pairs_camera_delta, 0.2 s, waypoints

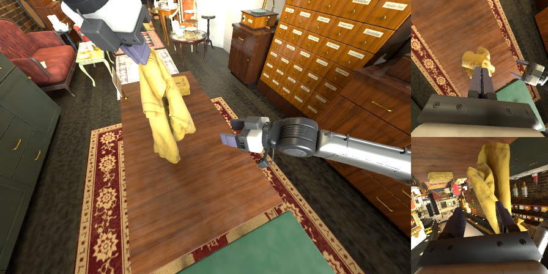R 77 -17 425, -79 -11 61, -52 65 -56, 60. L -132 -171 279, 15 17 97, 96 20 -19, 2. Base. Head 2 52. Camera 609, 0 -62 -79

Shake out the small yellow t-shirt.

R: position x=-11 y=-1 z=+3 rotation rx=+2.7 ry=-2.6 rz=-0.8 | L: position x=-1 y=+0 z=+0 rotation rx=-0.5 ry=-1.5 rz=-2.7 grip=-2 | base forward=+0 left=+0 turn_left=+0.0
